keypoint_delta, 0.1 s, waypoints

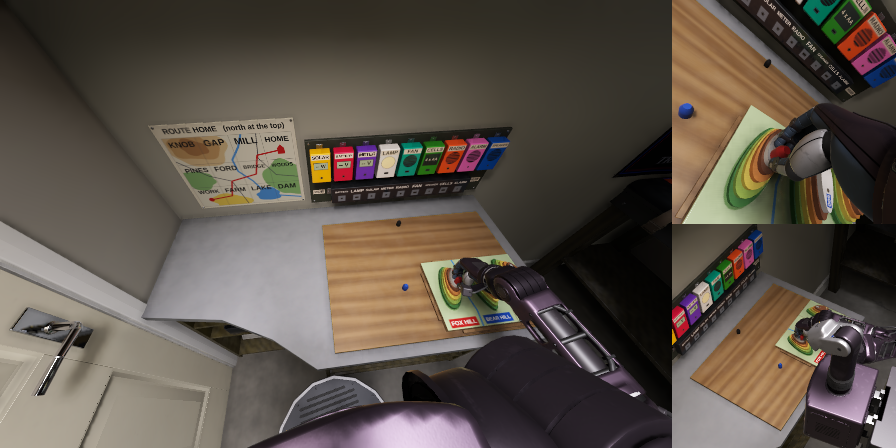R 340 578 280, 0 100 0, 6 0 100, 12, tips 13 28 105, 18 53 105, 3 52 106, -10 47 102, -23 48 92. Base. Head -17 50. Camera 680, 0 77 64, 100 0 0

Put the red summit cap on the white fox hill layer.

R501498499498500492499500510t500497500i500505500m500505500r500506500l500506500 B500500500 E501500
